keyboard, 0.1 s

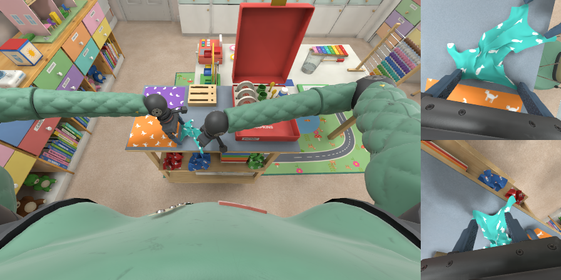R -21 657 368, -21 95 21, -68 1 -73, 53. L -146 677 424, 32 95 -1, -2 0 -100, 109. Base. Head 0 60. Camera 1453, 0 87 49, 100 0 0

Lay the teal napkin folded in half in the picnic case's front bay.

-
